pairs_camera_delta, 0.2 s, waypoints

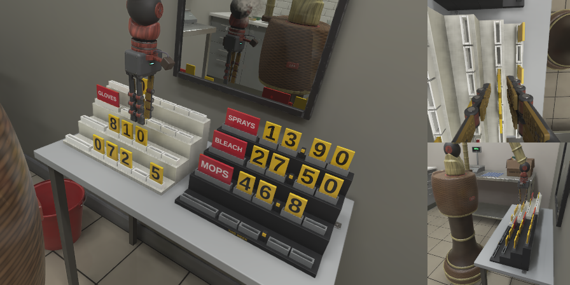R -201 -82 828, -14 86 50, -50 37 -78, 30. Base. Camera 1272, 13 -86 -49

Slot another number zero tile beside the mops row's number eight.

position x=-3 y=+6 z=+5 rotation rx=+0.2 ry=-0.1 rz=+0.2 | base forward=+0 left=+0 turn_left=+0.0
